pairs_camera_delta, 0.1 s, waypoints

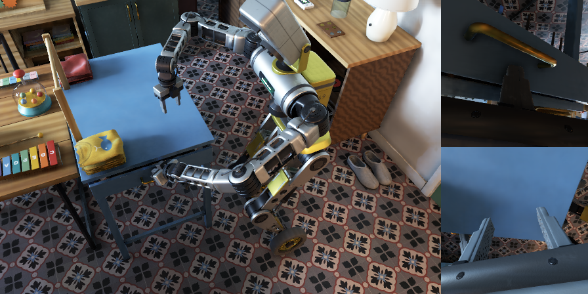R -203 -169 1512, 0 65 76, 73 -52 44, 60. L -267 101 1502, -60 4 80, -64 58 -50, 0. Base. Camera 1949, 0 -65 -76

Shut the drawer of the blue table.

R: position x=+0 y=+0 z=+0 rotation rx=+0.2 ry=+0.4 rz=+0.6 | L: position x=-2 y=-4 z=+4 rotation rx=-0.2 ry=-0.1 rz=+0.1 | base forward=+0 left=+0 turn_left=+0.0
